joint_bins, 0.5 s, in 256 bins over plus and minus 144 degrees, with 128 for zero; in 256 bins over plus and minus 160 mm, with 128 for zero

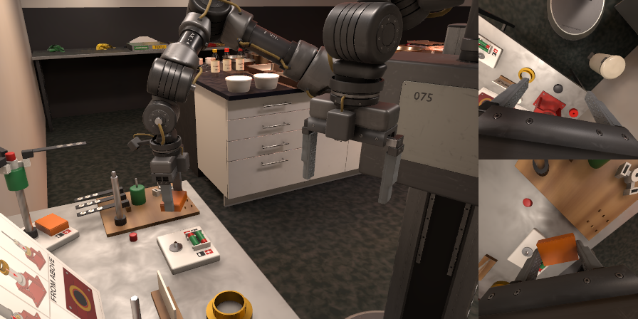R joints -39 129 15 108 -54 21 9, 436 -496 94, -5 1 -100, -83 -56 4, 65. L joints 140 -12 -115 86 -55 51 -167, 452 -71 280, 0 0 -100, 0 100 0, 110. Torso joints 606. Base. Camera 927 131 522, -70 -60 -39, -65 76 0

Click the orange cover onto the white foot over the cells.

119 136 137 131 130 126 115 127 128 128 128 128 128 128 128 255 128 128 128 128
